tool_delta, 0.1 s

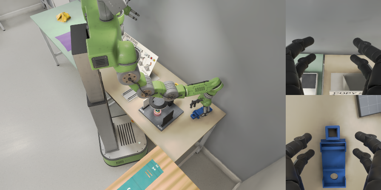R 389 1143 749, -26 95 -16, -52 0 86, 79, tips 18 -47 147, 18 48 147, -18 48 147, -18 -48 147. L -77 818 1470, 56 69 47, 64 0 -77, 71, tips 18 43 147, 18 -43 146, -18 -44 147, -18 43 146. Base. Camera 1203, 0 79 62, 100 0 0

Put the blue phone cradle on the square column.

R492499524500500500501t500500500i500500500m500500500r500500500 L500500500500500500501t500500500i500500500m500500500r500500500 B500500500
